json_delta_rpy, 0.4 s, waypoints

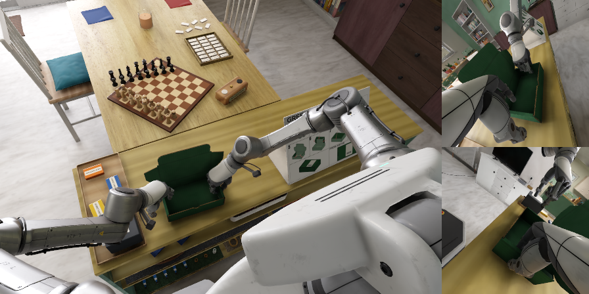R 502 -85 780, -1 -1 -100, 0 100 -1, 0, tips 17 40 134, 17 61 134, 7 49 66, -11 46 61. L 489 138 868, 0 -1 -100, -54 84 -1, 40, tips 12 -12 134, 17 -90 136, 7 -47 81, -11 -44 71. Base. Camera 73 174 1779, 50 -29 -82, -43 -90 6

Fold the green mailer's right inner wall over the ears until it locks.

{"right": {"position": {"x": -3.0, "y": -9.9, "z": -1.7}, "rotation": {"roll": 0.7, "pitch": -0.1, "yaw": 0.0}, "thumb": {"thumb_x": 0.6, "thumb_y": 12.4, "thumb_z": -4.6}, "index": {"index_x": 1.3, "index_y": -8.5, "index_z": -3.0}, "middle": {"middle_x": -0.1, "middle_y": -0.4, "middle_z": 2.1}, "ring": {"ring_x": 0.0, "ring_y": -0.4, "ring_z": 0.3}}, "left": {"position": {"x": -2.9, "y": -10.9, "z": 3.2}, "rotation": {"roll": 0.7, "pitch": -0.1, "yaw": 0.0}, "grip": 0.39, "thumb": {"thumb_x": 0.5, "thumb_y": 0.2, "thumb_z": 0.0}, "index": {"index_x": 0.0, "index_y": -0.2, "index_z": 0.0}, "middle": {"middle_x": 0.0, "middle_y": 0.0, "middle_z": 0.3}, "ring": {"ring_x": 0.0, "ring_y": -0.2, "ring_z": 0.1}}, "base": {"forward": -0.6, "left": -2.6, "turn_left": 0.0}}
